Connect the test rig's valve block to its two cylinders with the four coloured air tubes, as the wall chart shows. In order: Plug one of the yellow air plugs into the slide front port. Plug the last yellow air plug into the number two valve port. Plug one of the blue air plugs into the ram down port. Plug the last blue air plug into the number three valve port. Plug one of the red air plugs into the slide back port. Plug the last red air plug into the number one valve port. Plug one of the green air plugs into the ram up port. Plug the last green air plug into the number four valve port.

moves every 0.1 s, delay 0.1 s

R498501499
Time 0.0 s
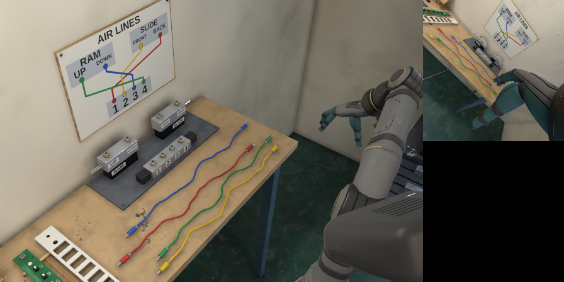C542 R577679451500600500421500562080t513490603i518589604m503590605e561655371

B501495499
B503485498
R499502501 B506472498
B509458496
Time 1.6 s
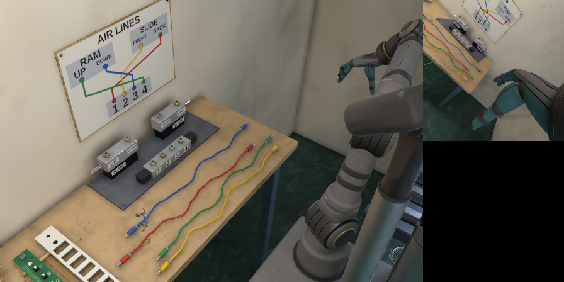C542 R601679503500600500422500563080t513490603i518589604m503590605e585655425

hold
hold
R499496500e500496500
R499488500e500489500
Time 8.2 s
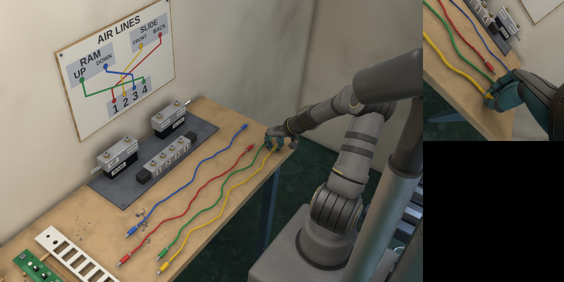C542 R552757521503600504419500559008t513528604i517549605m503549605e593655454

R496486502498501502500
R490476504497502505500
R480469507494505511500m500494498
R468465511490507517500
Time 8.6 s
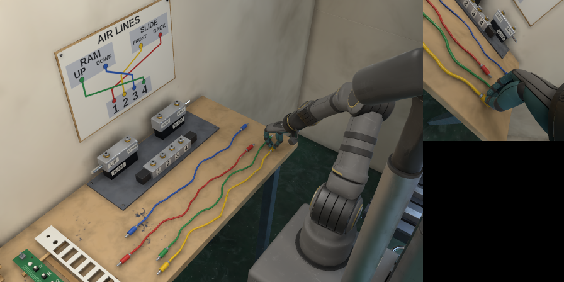C542 R548749522495600500422496562000t513537601i517544603m504543603e590653452

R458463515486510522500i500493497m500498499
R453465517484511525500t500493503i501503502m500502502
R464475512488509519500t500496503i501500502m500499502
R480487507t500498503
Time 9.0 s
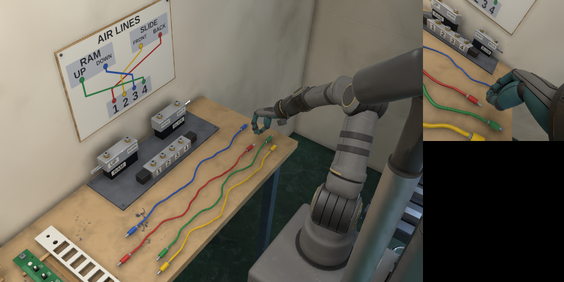C542 R534739526472595487430489571000t513533603i518545605m504544605e588654454

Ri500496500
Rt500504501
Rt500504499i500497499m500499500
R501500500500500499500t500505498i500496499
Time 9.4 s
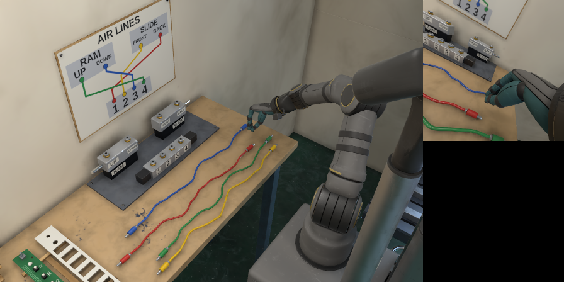C542 R532738527469594486432488572000t513534605i518543606m504542605e588655455

R505502499502499497500t500499499i500502500m499504500
R512505498504497493500t500489500i500514501m499512501
R522509496508494488500t500485500i500516500m500514500
R531513494510492483500i500514500m500513500
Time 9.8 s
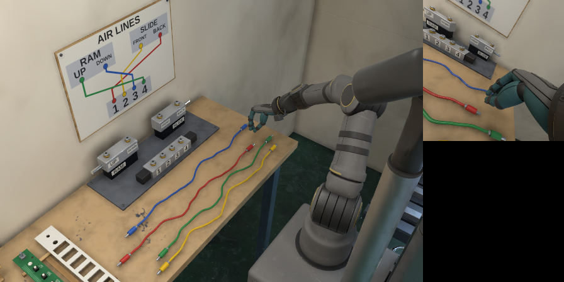C542 R536740526476596489429490570012t513527605i518553606m503551606e588653454

R537516492512490480500t500492500m500508500
R538516493512491480500
R531513494510492484500m500502500
R521508496507495488500
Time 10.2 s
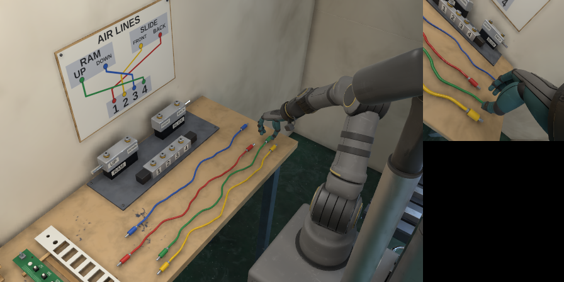C542 R549745524497600501421497561027t513519604i518560606m503559606e588651450

R511504498
R504502499
hold
hold
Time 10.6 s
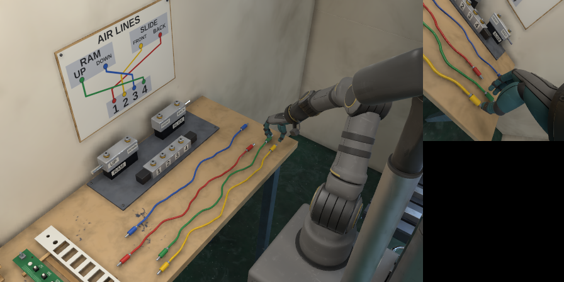C542 R552746524503600504419500559028t513519604i518560606m503560605e588650449

hold
R498505498500499500500
R497512496
R496520494500498500500
R496524493
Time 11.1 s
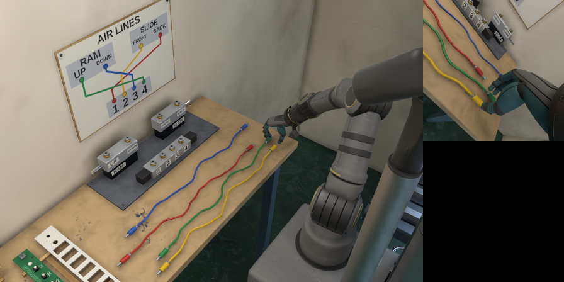C542 R551749522503600504419500558028t513519604i518560606m503560605e589651450

R497523495
R499519497
R500513499
R500508500
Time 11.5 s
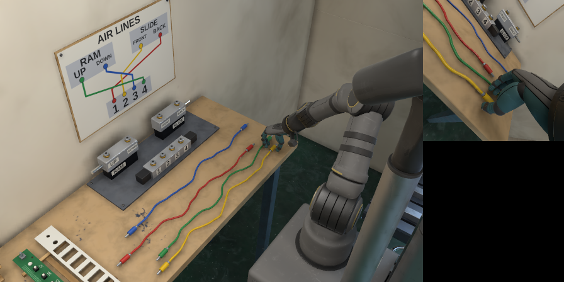C542 R551756521503600504418500557028t513519604i518560606m503560605e592655454

hold
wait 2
Rt500506500i500494500m500495500
hold
Ri500493500m500495500
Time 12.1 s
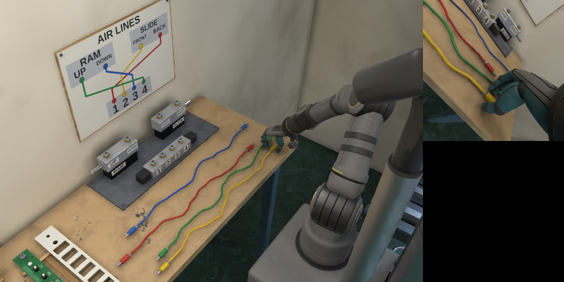C542 R551757521503600505418500558021t513523605i518557606m503556605e592656454

Rt500504500i500493499m500495500
Rt500504500i500493499m500495500
Rt500504500i500493500m500495500
Ri500498500m500494500
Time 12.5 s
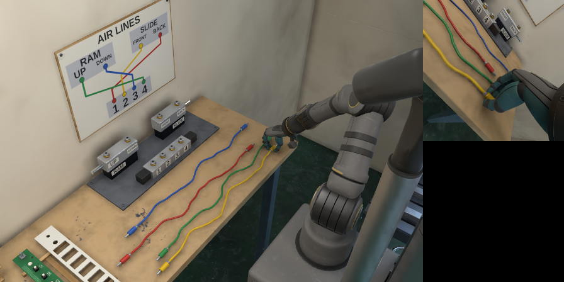C542 R551757521503600505418500558011t513526605i518550606m503551606e592656454

Rt500499500i499500500m500494500
Rt500506498i499495498m500499499
Rt501514496i499490497m500498498
Rt502521493i499487495m501496497
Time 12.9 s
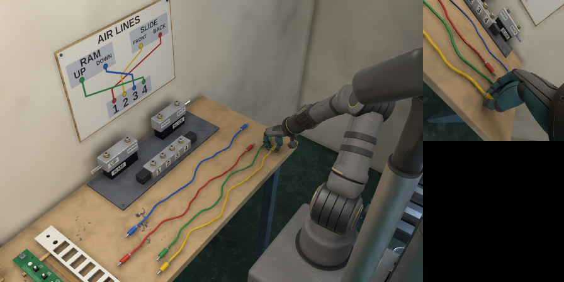C542 R551757521503600505418500558010t513526605i517549606m503549606e592656454

Rt502521492i499487495m501494497
R499499500i499486495
R499494500
R496486502498501502500t502519493
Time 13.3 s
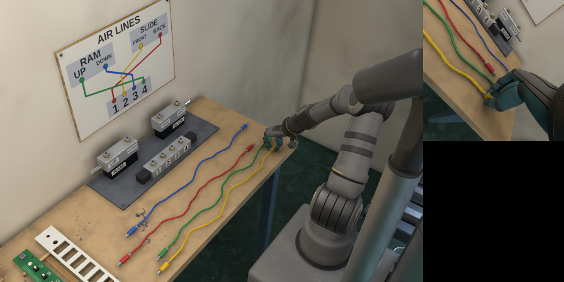C542 R551757521503600504418500558008t513528604i517549606m504549605e592655454

R490476504496502505500i500486494
R480469507493505511500
R468464511490508517500
R458464514486510522500
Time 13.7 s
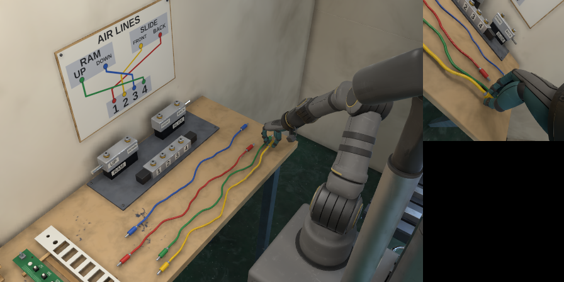C542 R546749522496600499420497560008t513528604i517548606m504549605e589653452

R452464517484512526500
R448466517483513528500
R447466518482513529500
R446468518482513529500
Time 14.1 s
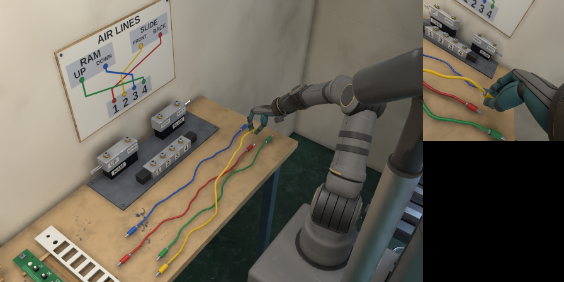C542 R527735528462591482434487574008t513528604i517548606m504549605e587656457

R446471518482513529500
R445476517482514530500
R444481517482514530500
R443486517482514529500
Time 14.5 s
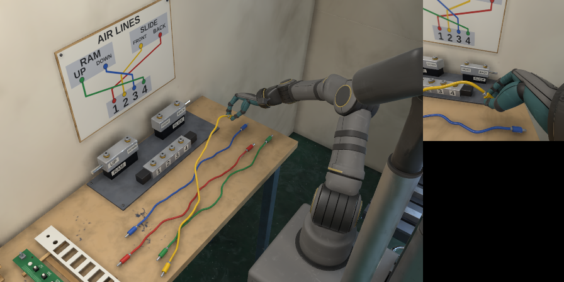C542 R510727533434571474449484585008t512528604i517548606m504549605e586663464

R442489516483514529500
R442491516483514529500
R442491515483514528500
R442493513484512526500
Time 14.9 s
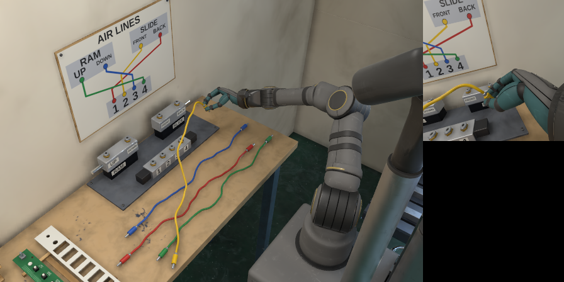C542 R490722538412539474468489594008t512528604i517548605m504549605e585677472

R441496508486511522500
R441502503490509517500
R443506498493506511500
R449509495496504506500
